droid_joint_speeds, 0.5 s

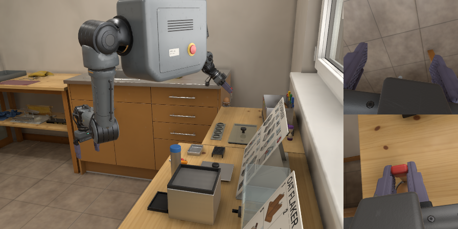R joints 78 33 121 56 37 43 -39, 205 -808 151, -64 -30 -71, -43 90 -1, 21. L joints 6 -2 -19 84 3 -90 16, 450 111 -13, 0 0 -100, 0 -100 0, 94. Torso joints 477. Base. Camera -783 802 613, 65 -69 -31, -74 -68 -4

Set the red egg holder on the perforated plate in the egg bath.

[0.23, -0.06, -0.45, 0.59, 0.12, -0.37, -0.40, 0.86, 0.00, 0.00, 0.00, -0.01, 0.00, 0.01, 0.00, 0.00, 0.005, 0.000, 0.000, 0.000]
